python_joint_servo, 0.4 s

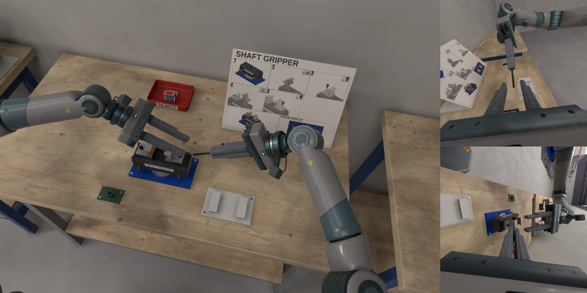R joints 84 25 -71 76 -50 73 39, 653 38 219, -25 81 -53, 0 54 84, 5. L joints 85 59 -77 112 -65 42 -29, 620 131 222, 28 -83 -48, -95 -31 0, 38. Torso joints 649. Base. Camera 249 -193 941, 49 26 -83, 51 -86 3
right.servo_j([1.462, 0.444, -1.239, 1.323, -0.876, 1.267, 0.675])
right.gripper.move(0.005)
left.servo_j([1.481, 1.031, -1.348, 1.960, -1.126, 0.727, -0.501])
left.gripper.move(0.038)
torso.move(0.649)
base.move(0.000, 0.000, 0.000)

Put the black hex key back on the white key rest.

right.servo_j([1.375, 0.444, -1.150, 1.261, -0.815, 1.339, 0.403])
right.gripper.move(0.000)
left.servo_j([1.461, 1.013, -1.343, 1.971, -1.137, 0.672, -0.492])
left.gripper.move(0.041)
